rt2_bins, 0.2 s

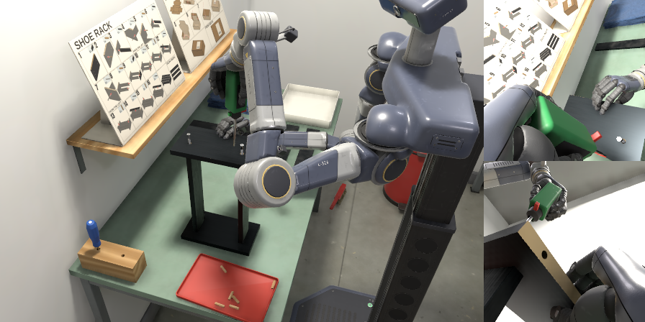R 498 39 369, 44 90 0, -1 0 100, 9, tips 15 34 124, 21 58 125, 2 58 125, -12 58 122, -28 57 110. L 433 140 581, 0 1 -100, -73 68 0, 35, tips 16 -23 124, 18 -74 125, 3 -73 125, -13 -66 122, -28 -68 109. Base. Camera 153 1005 1093, 23 -75 -62, -96 -30 0

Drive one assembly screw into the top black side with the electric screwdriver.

0 128 128 128 128 128 128 255 128 128 128 128 128 128 128 128 128 128 128 128 128 128 128 126 108 123 127 127 121 202 128 128 128 128 128 128 128 128 128 128 128 128 128 128 128 128 128 128
